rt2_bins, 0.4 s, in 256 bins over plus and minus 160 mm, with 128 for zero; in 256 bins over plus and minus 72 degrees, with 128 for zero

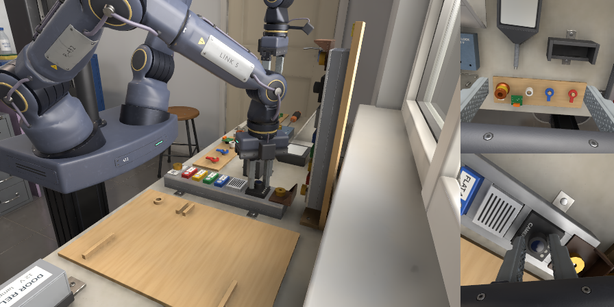R 529 -17 811, 0 0 -100, 77 64 0, 27. L 461 245 1003, 0 0 -100, 0 -100 0, 110. Base. Camera 721 -601 1149, -38 83 -40, 90 43 3

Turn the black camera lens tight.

0 128 128 128 128 128 135 219 128 128 128 128 128 128 0 128 128 128
